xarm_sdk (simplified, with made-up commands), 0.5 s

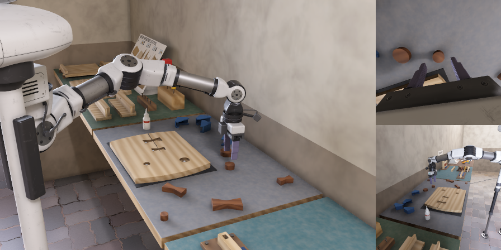R 847 -248 915, 0 0 -100, -64 -77 0, 60. Base. Camera -303 -833 1535, 77 51 -38, 56 -83 2
arm.set_servo_cartesian([847.2, -248.0, 915.0, -179.8, 0.1, -39.8])
arm.set_gripper_position(463)
base.move(0.0, 0.0, 0.0)

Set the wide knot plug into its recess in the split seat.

arm.set_servo_cartesian([847.2, -248.1, 912.6, -179.7, -0.1, -39.8])
base.move(0.1, 0.0, 0.0)
